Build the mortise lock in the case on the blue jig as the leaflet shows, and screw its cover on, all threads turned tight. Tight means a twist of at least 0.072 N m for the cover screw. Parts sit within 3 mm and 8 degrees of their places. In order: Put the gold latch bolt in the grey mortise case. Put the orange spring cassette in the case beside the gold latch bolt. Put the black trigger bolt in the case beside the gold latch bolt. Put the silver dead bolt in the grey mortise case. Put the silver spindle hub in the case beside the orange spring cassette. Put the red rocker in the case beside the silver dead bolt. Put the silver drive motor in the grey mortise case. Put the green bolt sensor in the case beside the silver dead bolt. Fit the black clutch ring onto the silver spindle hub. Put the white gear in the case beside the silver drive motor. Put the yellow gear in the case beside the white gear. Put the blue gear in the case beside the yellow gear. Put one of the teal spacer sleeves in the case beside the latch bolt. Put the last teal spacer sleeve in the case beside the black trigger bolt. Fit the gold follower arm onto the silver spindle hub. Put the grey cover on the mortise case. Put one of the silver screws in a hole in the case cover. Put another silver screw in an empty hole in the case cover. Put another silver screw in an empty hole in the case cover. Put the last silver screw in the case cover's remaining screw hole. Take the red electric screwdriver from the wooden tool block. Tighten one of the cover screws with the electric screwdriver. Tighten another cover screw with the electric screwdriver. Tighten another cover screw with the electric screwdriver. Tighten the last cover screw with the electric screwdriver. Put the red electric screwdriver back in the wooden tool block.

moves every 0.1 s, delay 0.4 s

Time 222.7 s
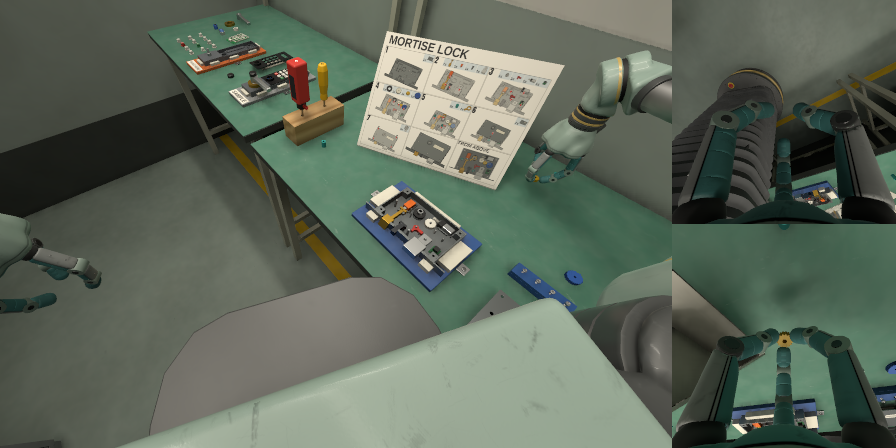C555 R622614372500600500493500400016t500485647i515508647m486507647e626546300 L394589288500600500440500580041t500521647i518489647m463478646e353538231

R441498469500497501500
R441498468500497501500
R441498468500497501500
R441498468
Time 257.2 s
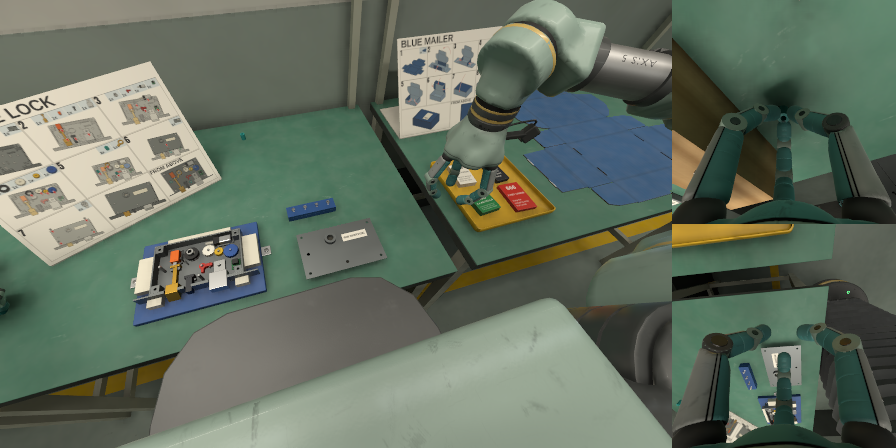C555 R552590337500600500468500405035t500474647i522513647m478513647e617538313 L327626290500600500596500529010t500513647i512493647m489494646e353549226

L563470515e501488503
L576482519
L582491520
L584496521i495503498
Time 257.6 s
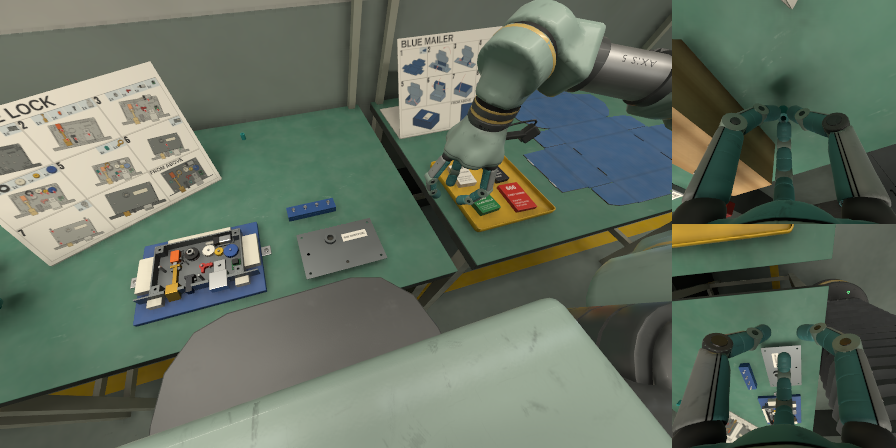C555 R552590337500600500468500405035t500474647i522513647m478513647e618538313 L329620290500600500596500529010t500513647i512493647m489494646e353547225

L585498520i495503497m505502497
L585498520
L585498520t500496499
L585499520
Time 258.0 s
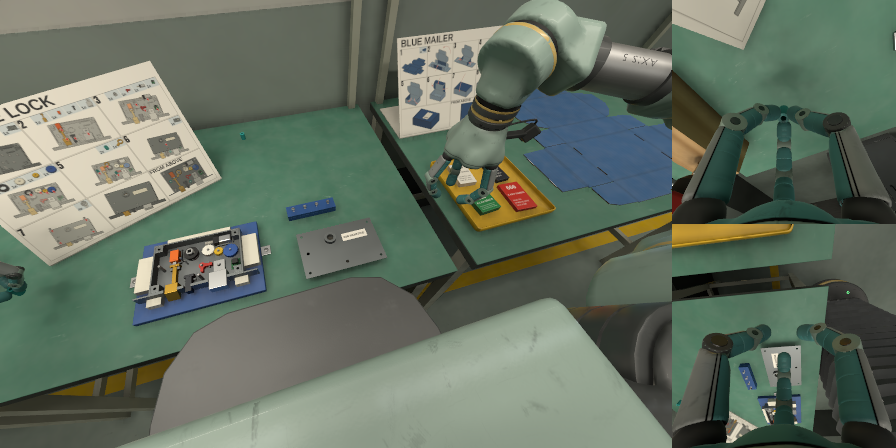C555 R552590337500600500468500405035t500474647i522513647m478513647e617538313 L348612296500600500596500529010t500513646i512494647m489494646e353543226

L583499520
L576502518e515499554
L565503515
L546505510
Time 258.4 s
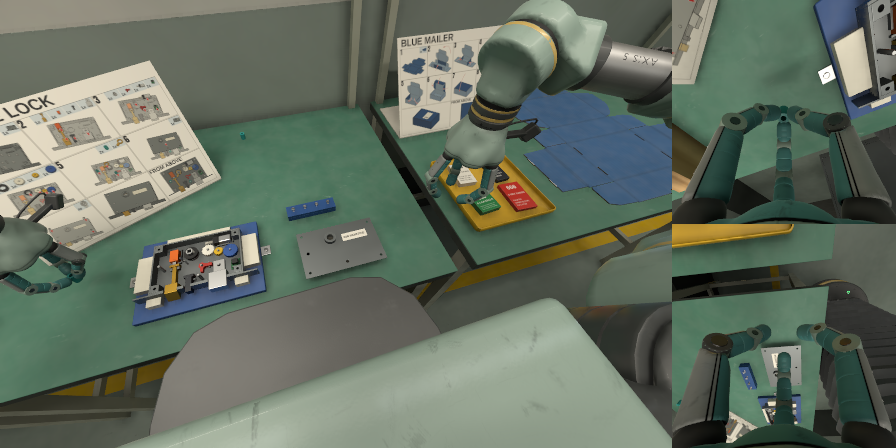C555 R552589337500600500468500405035t500474647i522513647m478513647e617538313 L373612302499600500596501529010t500513646i512494646m489494646e354543235

L528505505
L513504502
L505503500
Lt500496498m504503499
